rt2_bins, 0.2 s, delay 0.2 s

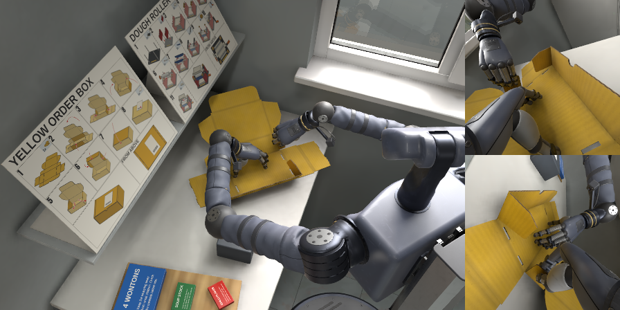R 611 -61 56, 52 -6 -85, -2 100 -8, 0, tips 13 39 124, 20 53 126, 4 50 123, -13 47 121, -27 49 109. L 587 90 14, 2 -2 -100, 15 99 -1, 96, tips 16 11 122, 21 -106 124, 2 -113 124, -13 -107 122, -28 -104 102. Base. Camera -261 660 1286, 56 -33 -76, -51 -86 0

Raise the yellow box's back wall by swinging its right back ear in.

0 128 128 128 128 128 128 255 128 128 128 128 128 128 128 128 128 128 128 128 128 128 128 128 128 128 128 128 128 14 128 128 128 128 128 128 129 132 129 128 128 128 128 128 128 128 128 128
